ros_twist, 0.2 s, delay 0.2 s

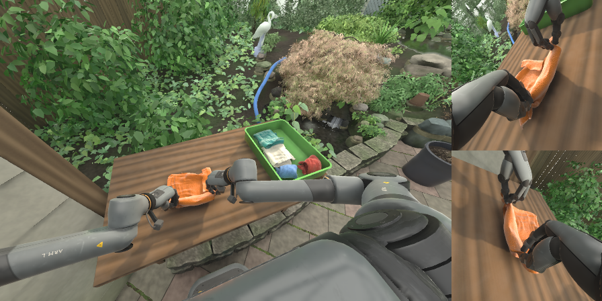R 429 -92 90, -1 0 -100, 71 70 0, 1, tips 19 42 122, 25 60 124, 6 59 124, -13 54 121. L 434 94 84, 1 0 -100, -76 65 -1, 0, tips 16 -48 120, 24 -55 124, 6 -59 124, -13 -53 121. Base. Camera 125 -26 681, 64 -23 -73, -33 -94 0

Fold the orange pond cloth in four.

right_twist: {linear: {x: -0.001, y: 0.000, z: -0.002}, angular: {x: 0.00, y: 0.00, z: 0.00}}
right_gripper: {position: 0.000}
right_thumb: {thumb_x: 0.000, thumb_y: 0.000, thumb_z: 0.000}
right_index: {index_x: 0.000, index_y: 0.000, index_z: 0.000}
right_middle: {middle_x: 0.000, middle_y: 0.000, middle_z: 0.000}
right_ring: {ring_x: 0.000, ring_y: 0.000, ring_z: 0.000}
left_twist: {linear: {x: 0.000, y: 0.000, z: 0.000}, angular: {x: 0.00, y: 0.00, z: 0.00}}
left_gripper: {position: 0.000}
left_thumb: {thumb_x: 0.000, thumb_y: 0.000, thumb_z: 0.000}
left_index: {index_x: 0.000, index_y: 0.000, index_z: 0.000}
left_middle: {middle_x: 0.000, middle_y: 0.000, middle_z: 0.000}
left_ring: {ring_x: 0.000, ring_y: 0.000, ring_z: 0.000}
cmd_vel: {linear: {x: 0.000, y: 0.000}, angular: {z: 0.00}}
